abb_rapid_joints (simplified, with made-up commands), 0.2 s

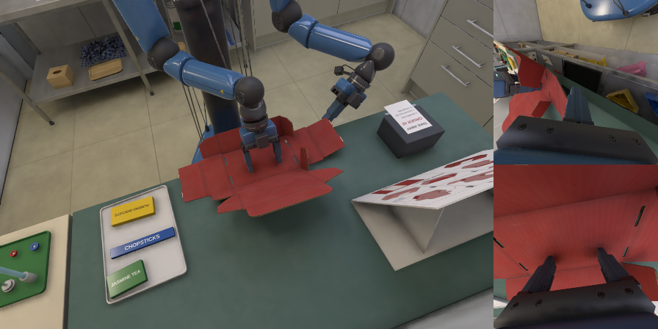R joints -34 9 88 -12 -80 35, 497 14 839, 36 0 -93, 1 100 0, 79. L joints 33 2 88 43 -105 -34, 420 261 845, 14 -70 -70, 17 72 -68, 0. Torso joints 735. Base. Camera 931 -119 1514, -55 10 -83, 32 94 -10
T_ROB_R: MoveAbsJ [-34.3,8.5,88.3,-12.0,-79.6,35.1], v10, fine, tool0;
T_ROB_R: g_MoveTo 79.0;
T_ROB_L: MoveAbsJ [32.9,2.4,87.6,43.3,-105.1,-33.6], v10, fine, tool0;
T_ROB_L: g_MoveTo 0.0;
Set_torso [734.5];
Set_base [0.0,0.0,0.0];

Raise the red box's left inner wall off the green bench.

T_ROB_R: MoveAbsJ [-34.0,8.7,85.8,-11.5,-78.0,35.1], v50, fine, tool0;
T_ROB_R: g_MoveTo 79.7;
T_ROB_L: MoveAbsJ [31.6,1.0,94.3,45.3,-107.2,-29.6], v200, fine, tool0;
Set_torso [733.5];
Set_base [0.2,0.0,0.0];
